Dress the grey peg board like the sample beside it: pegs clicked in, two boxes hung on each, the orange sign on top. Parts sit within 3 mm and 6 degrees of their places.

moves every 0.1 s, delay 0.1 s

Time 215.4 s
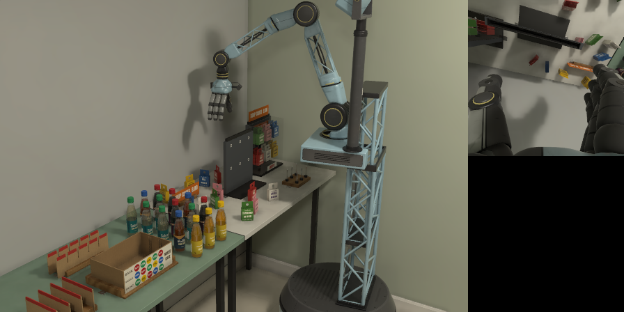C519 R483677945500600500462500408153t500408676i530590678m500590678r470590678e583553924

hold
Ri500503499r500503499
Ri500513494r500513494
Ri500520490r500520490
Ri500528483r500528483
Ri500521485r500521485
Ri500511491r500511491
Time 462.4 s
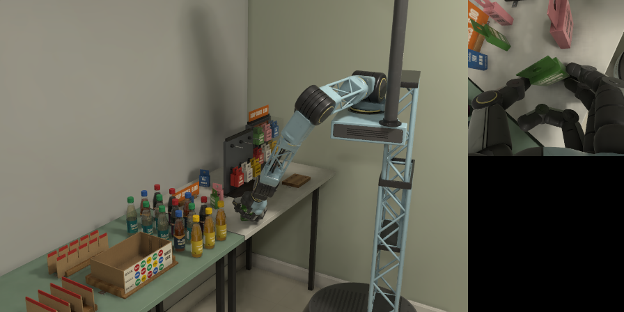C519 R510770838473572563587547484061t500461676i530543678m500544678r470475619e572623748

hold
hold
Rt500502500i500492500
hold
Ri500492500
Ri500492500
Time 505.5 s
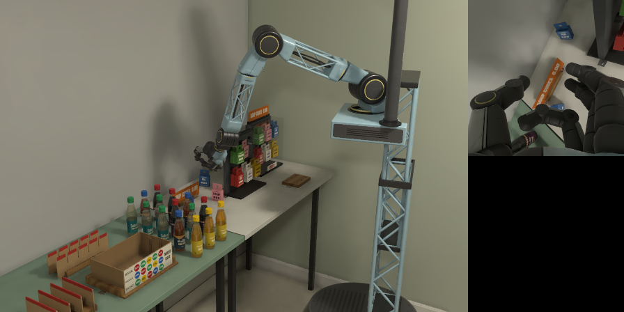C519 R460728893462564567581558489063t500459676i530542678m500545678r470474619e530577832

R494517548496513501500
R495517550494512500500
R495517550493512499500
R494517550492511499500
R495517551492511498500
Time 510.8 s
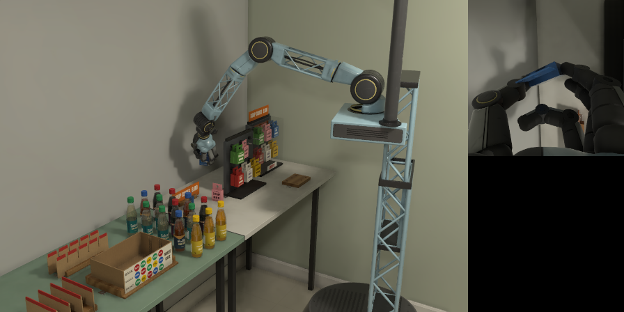C519 R458733948492584554574542447059t500463676i530533679m500545678r470474619e534581892

R525448499499485499500
R525448499500486499500
R524449499500486499500
R524449499500485499500
R525449499500485499500
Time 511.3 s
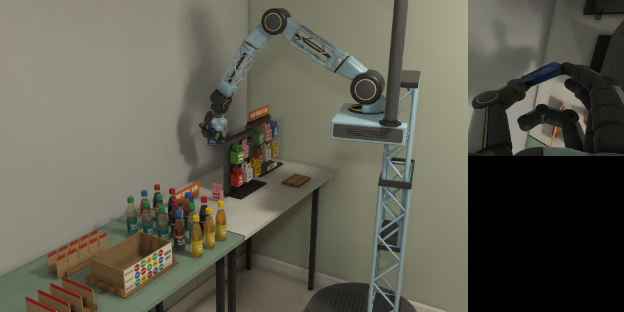C519 R471706947478584550586541469059t500463676i530533679m500545678r470474619e551551889

R526450499500486499500
R529457499499486499500
R533467499499486499500
R532482499500488500500e524475488
R529493499500491500500e517484494
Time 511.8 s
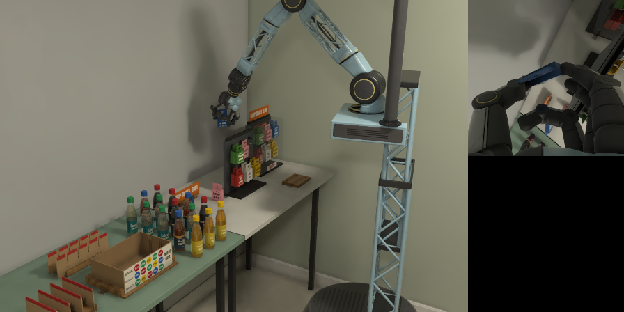C519 R486683946467584542591540493059t500463676i530533679m500545678r470474619e571531886

R526499497499493499500
R528500500500493499500
R531500500500492500500e529491524
R532500498499492500500e530491523
R532500497499492500500e530492521
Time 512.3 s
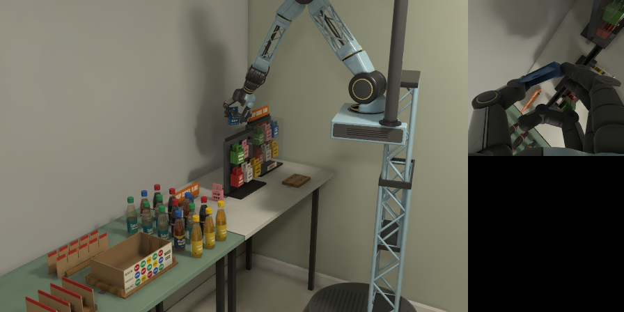C519 R502683945461584537592540506059t500463676i530533679m500545678r470474619e584525895

R532502498500491500500e529494522
R532506499500490500500e528498524
R531509499500490500500e527500526
R531513498500490499500e525503528
R532519498500490499500e521508532
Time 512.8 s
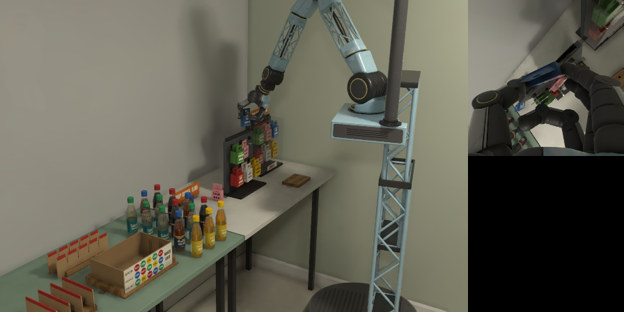C519 R518686944456584530589539522059t500463676i530533679m500545678r470474619e599524908

R534526498499489500500e518513535
R535531498499487500500e517518538
R536533498500486500500e521523543
R533533498500487500500e521527545
R526533500500489500500e517529542
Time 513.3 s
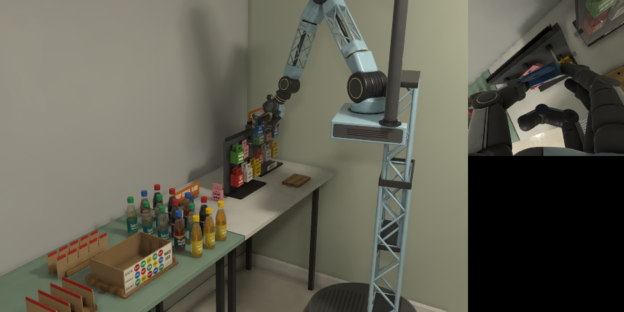C519 R536701942451585520583538541059t500463676i530533679m500545678r470474619e608534928

R515532503500493500500e508530535
R503531505499496500500e496529527
R494527506e488526520
R491525506e485524515
R492521505
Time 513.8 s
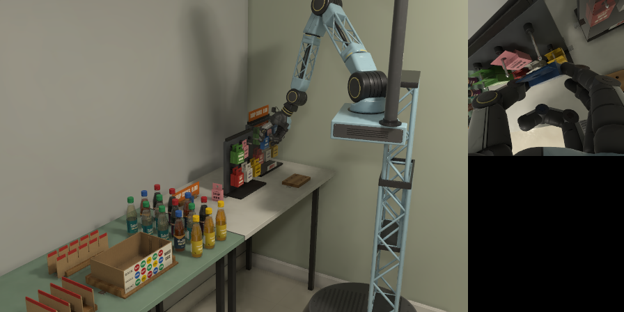C519 R540717944449585514578539549059t500463676i530533679m500545678r470474619e607549942

R494514504
R496507503
R499503501
hold
hold
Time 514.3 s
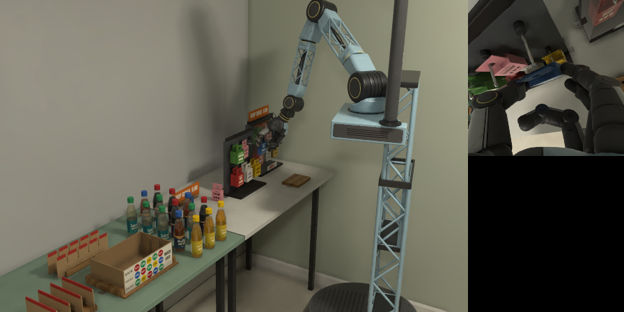C519 R538723946449585514578539548059t500463676i530533679m500545678r470474619e604553945

hold
R498500501
R496501502
R493501503501500501500
R491501504
R489501506
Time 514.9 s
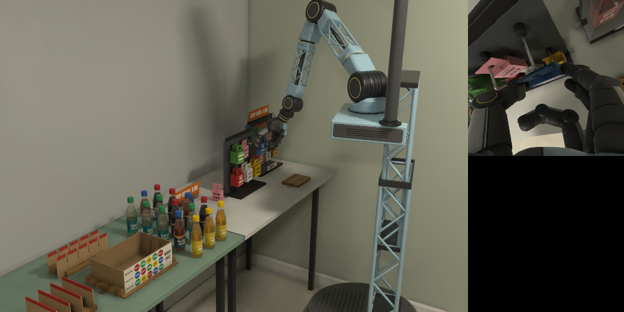C519 R536723947449584515578539549059t500463676i530533679m500545678r470474619e603554945

R487501508
R485500510
R484500510
R486501510
R490502507500499500500
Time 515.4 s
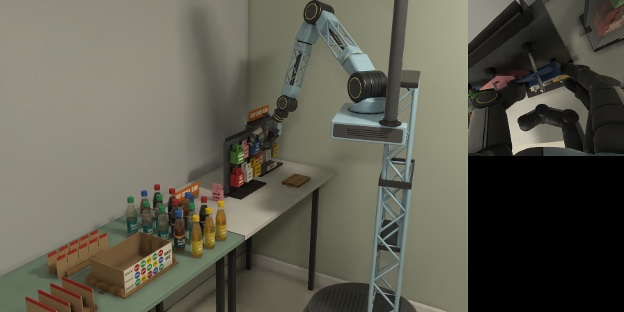C519 R528724952449584515578539549059t500463676i530533679m500545678r470474619e600556945

R494502504
R497501502500499500500
R499500501
hold
hold
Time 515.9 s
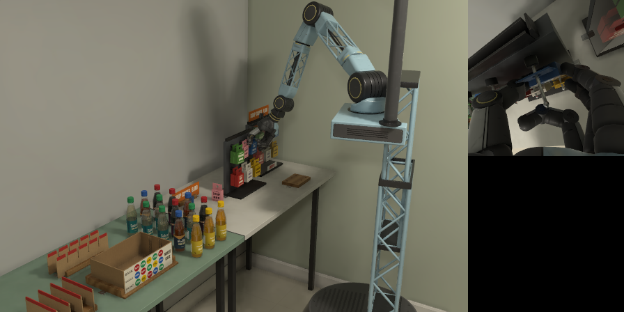C519 R526725953449585514578539550059t500463676i530533679m500545678r470474619e600557946

Rt500499500i500509500
Rt500499500
Rt500501500i500510500
Rt500501500i500507500
Rt500499500i500503500
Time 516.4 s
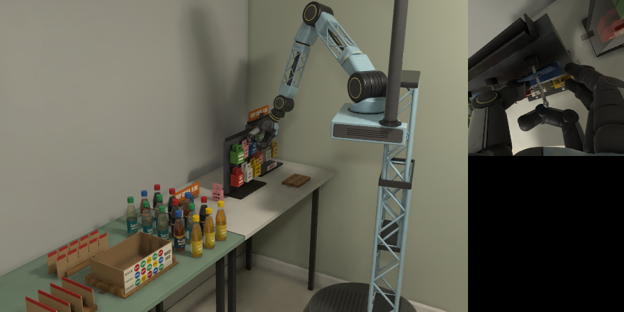C519 R526724953448584514578539550059t500463676i530543679m500545678r470474619e600557946

Rt500499500i500499500
hold
hold
Rt500499500
Ri500500499
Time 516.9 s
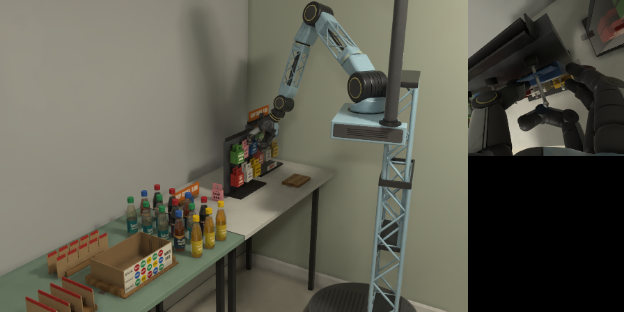C519 R526724953448584514578539550059t500462676i530542679m500545678r470474619e600557946

hold
hold
R501498499
R503496498
R509492494
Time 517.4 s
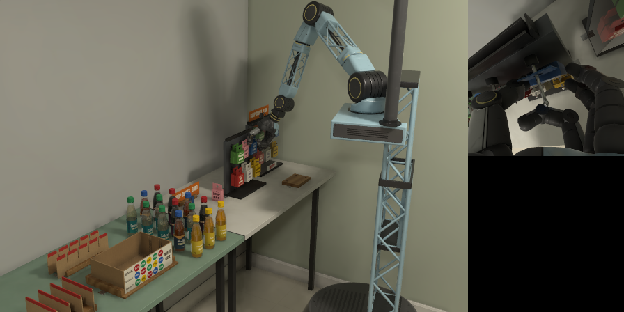C519 R526724953448584514578539550060t500462676i530542678m500545678r470474619e600556945

R515490488
R520491479500503500500
R519494470500506500500e489487484
R514499459500510500500e472491479
R508503453500514500500e459498475
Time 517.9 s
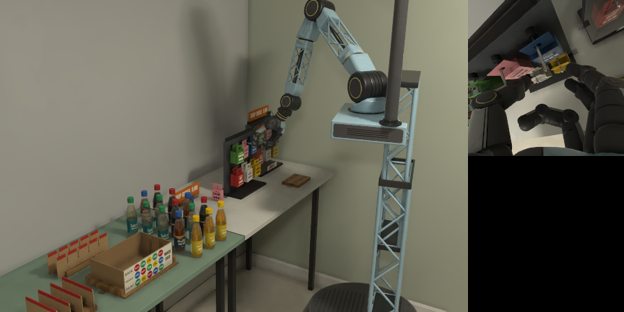C519 R535720940449584518581539543060t500462676i530542678m500545678r470474619e597550939

R504506450500517500500e451504473
R503507448500518500500
R503507447500518499500
R502508448500518499500
R498509452500518500500
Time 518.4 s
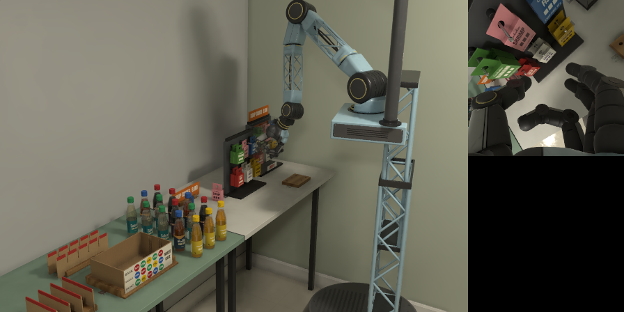C519 R537723913457584533590540515060t500462676i530542678m500545678r470474619e572555925

R492509458501518500500
R480511469500518499500
R467513479500518499500
R457515489500518500500
R452516493500518500500
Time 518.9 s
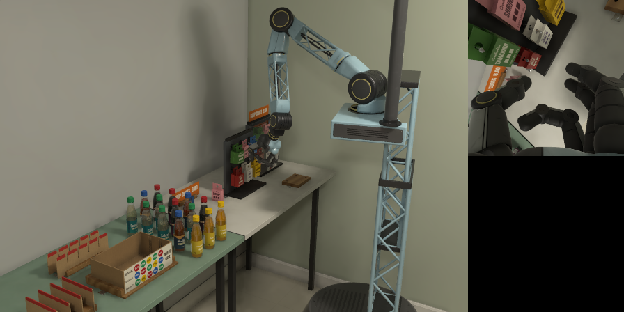C519 R524730899470584545590540485060t500462676i530542678m500545678r470474619e553564910

R450516496500518500500
R450516496500518500500
R450516497500518501500
R450516497500518501500
R451516497500517501500
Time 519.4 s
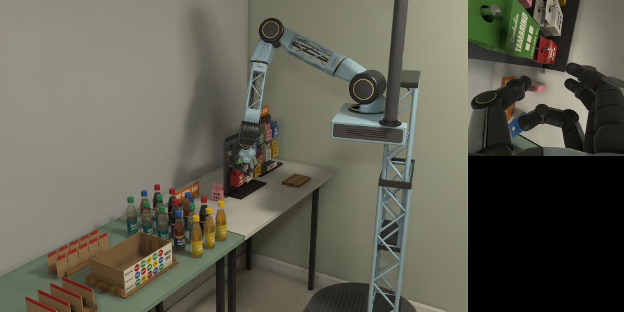C519 R498739898487584552580540455060t500462676i530542678m500545678r470474619e540577901

R451516497500517500500
R453515497500517500500
R457514497500515501500
R467510498501511501500
R478507499501507501500
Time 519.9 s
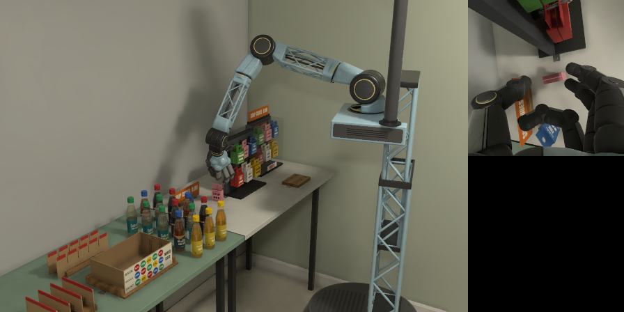C519 R475746896503584554564540435060t500462676i530542678m500545678r470474619e531595896

R490503500500504501500
hold
hold
hold
R500506501
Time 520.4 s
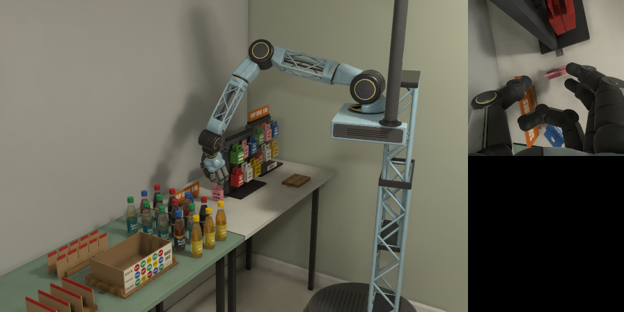C519 R472747896504584554561541432060t500462676i530542678m500545678r470474619e530597895

R500512503
R500522504
R500528503500499501500
R501532501
R500532500
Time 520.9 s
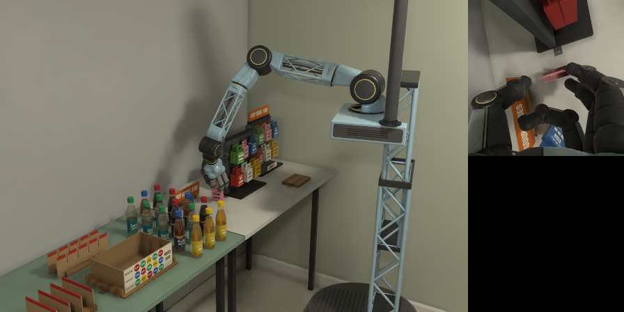C519 R472759897503584554562541433060t500462676i530542678m500545678r470474619e528607894

R500528500
R500521501
R501513500
R501507500500500500500
hold
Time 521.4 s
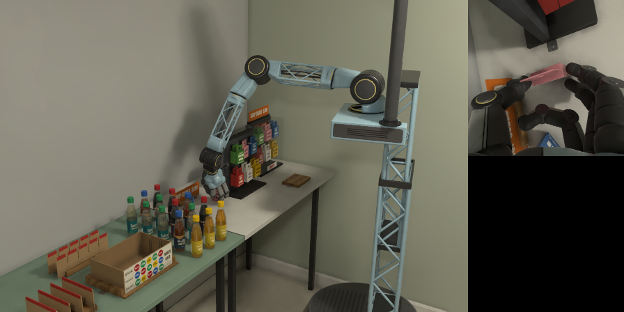C519 R473769898503584554562541433060t500462676i530542678m500545678r470474619e526615893

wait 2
R500500500
Rt500502500i500492500
hold
Ri500492500
Ri500492500
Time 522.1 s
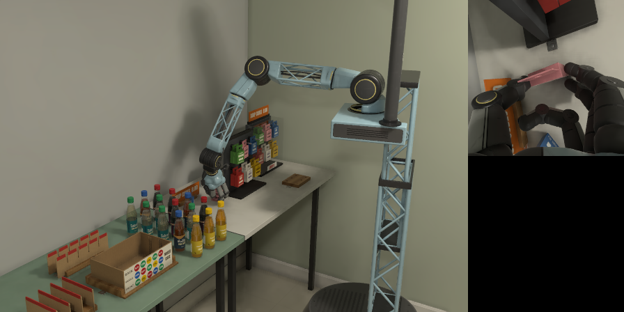C519 R472769898503584554562541433059t500463676i530537678m500545678r470474619e526616893

Rt500501501i500492500
Rt500502501i500491499
Rt500503501i500490498
Rt500505500i500488497
Rt500507499i500488497
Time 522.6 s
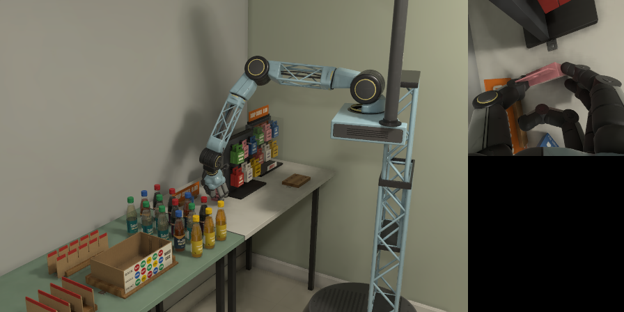C519 R472769898503584554562541433060t500461677i530533679m500545678r470474619e526616893

Rt500509497
hold
hold
R500495500t500501500i500498499
R501488499t500501500i500496499
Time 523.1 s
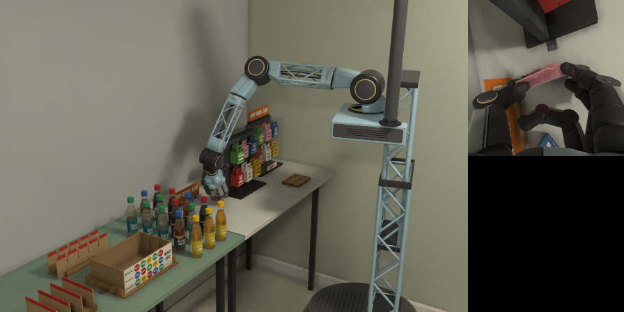C519 R472769898503584554562541433059t500463676i530533679m500545678r470474619e527615893

R505479498500498500500i500493498
R511474497500495500500t500503499i500490497e506472506
R521474493500491500500t500504499i500489497e508466506
R531478490500487500500t500506499i500489497
R538482488500484500500
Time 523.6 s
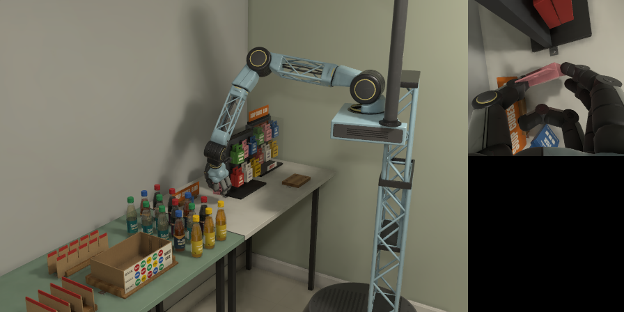C519 R479758895497584554568541439060t500461676i530532678m500545678r470474619e530600895

R541485486500483500500
R542486486500482500500
R542487486500482499500
R542486487500482499500
R542486488500483500500
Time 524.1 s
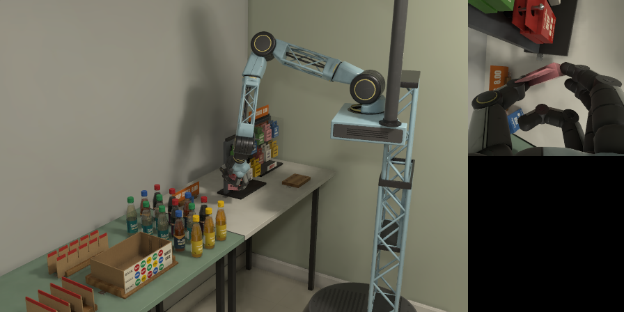C519 R500750887479584550584542465060t500462676i530532678m500545678r470474619e534584894

R540486491500483500500
R537486496500482500500
R529484508500482500500
R523483521500482500500
R517481532500482500500
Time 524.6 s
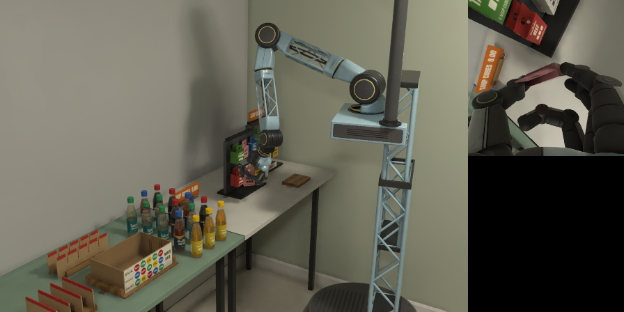C519 R518742886463584541590542494060t500462676i530532678m500545678r470474619e541575901

R514480538499482500500
R512480540499482500500
R511480541499482500500
R511480541500482500500
R511479540500482500500
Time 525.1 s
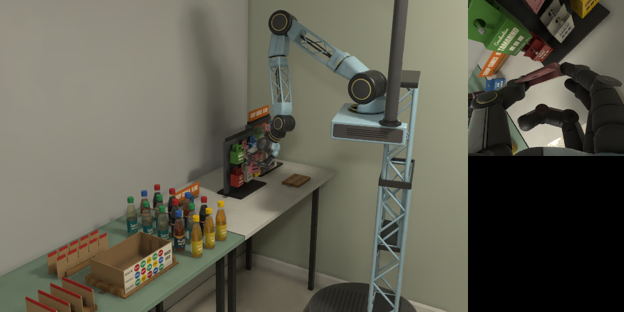C519 R525731906452584526587542524060t500462676i530532678m500545678r470474619e563560921

R510480539499483500500
R508482538499483500500
R503487533499486501500
R497492528500490501500
R493498519500495500500
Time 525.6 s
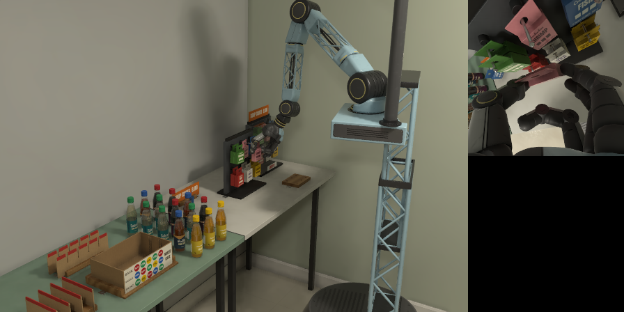C519 R529723924447584511577542548060t500462676i530532678m500545678r470474619e587552934

R492501510
R494501503
R497500501500500501500
hold
hold
